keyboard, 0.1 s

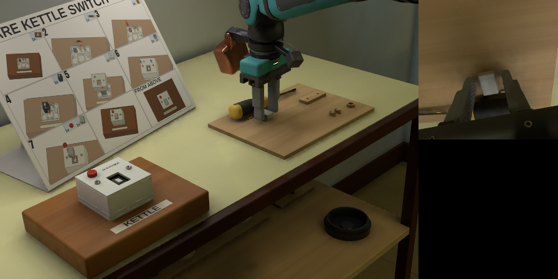R 92 546 1188, 0 100 0, -66 0 -75, 37. Camera 577, -2 46 89, 100 5 0

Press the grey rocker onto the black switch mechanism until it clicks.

-
